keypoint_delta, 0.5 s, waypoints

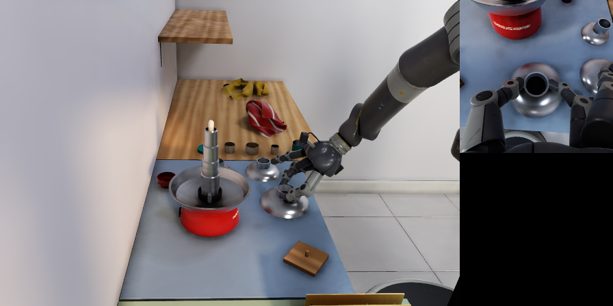R 184 579 910, -67 74 -5, -8 0 100, 43, tips 0 -35 176, 30 118 163, 0 32 177, -30 118 163. Base. Camera 628, 2 46 89, 100 -4 0

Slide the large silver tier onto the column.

R490410501499500513501500483t500520494i500485510m500471490r500485510 B500500500
